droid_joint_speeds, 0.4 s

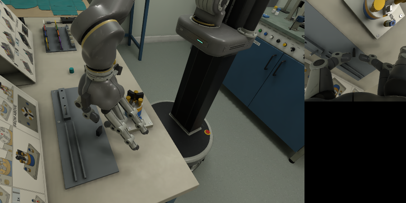R joints -2 56 32 74 -50 71 -102, 684 238 900, -1 -1 -100, -52 86 0, 19, tips 0 -22 158, 30 124 157, 0 20 160, -30 125 157. Torso joints 774. Base. Camera 841 602 1357, -51 -55 -66, -81 56 16

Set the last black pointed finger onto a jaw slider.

[-0.01, 0.05, 0.00, -0.07, -0.02, 0.00, -0.09, 0.88, 0.000, 0.000, 0.000, 0.000, 0.000, 0.000, 0.000, 0.000, 0.000, 0.000, 0.000, 0.000, 0.000, 0.000, 0.000, 0.000]
